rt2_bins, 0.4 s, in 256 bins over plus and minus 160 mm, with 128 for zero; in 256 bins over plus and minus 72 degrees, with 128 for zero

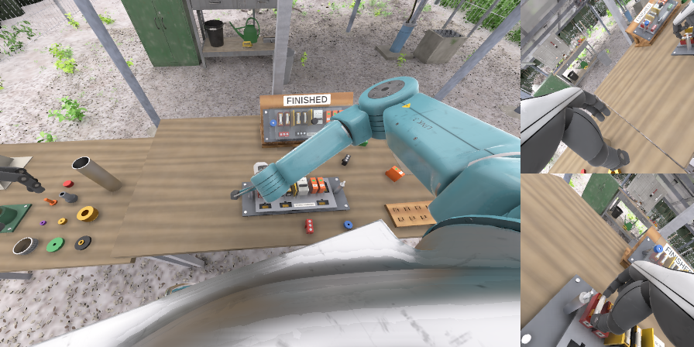R 392 -114 57, -1 0 -100, 97 -25 -1, 21, tips 15 21 124, 15 70 125, 6 45 63. L 388 401 263, 1 0 -100, -87 50 -1, 66, tips 15 -6 124, 21 -88 125, 4 -87 125. Base. Head -18 57. Camera 110 -21 587, 52 -17 -84, -31 -95 0

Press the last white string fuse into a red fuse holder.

0 128 128 128 128 128 128 187 128 123 128 128 134 129 128 128 128 128 128 128 128 128 128 79 128 128 128 128 128 128 128 128 128 128 128 128 128 128
